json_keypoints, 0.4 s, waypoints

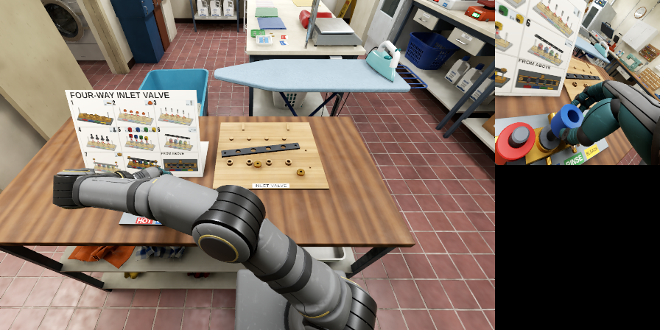R 361 417 987, 23 1 -97, 67 -73 15, 35, tips 13 15 104, 21 63 105, 5 62 105. Base. Camera 17 161 1480, 65 0 -76, 1 -100 0
{"arm": {"points": [333.8, 415.4, 1103.6, 342.6, 436.9, 982.6, 379.5, 396.7, 990.7], "thumb": [12.7, 14.6, 104.2], "index": [20.6, 63.2, 105.1], "middle": [4.7, 61.7, 105.1]}, "base": [0.0, 0.0, 0.000]}

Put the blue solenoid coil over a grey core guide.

{"arm": {"points": [333.0, 415.8, 1065.0, 347.0, 431.8, 945.1, 374.0, 401.9, 951.2], "thumb": [13.8, 30.5, 101.2], "index": [19.8, 56.2, 104.0], "middle": [5.5, 55.1, 103.5]}}
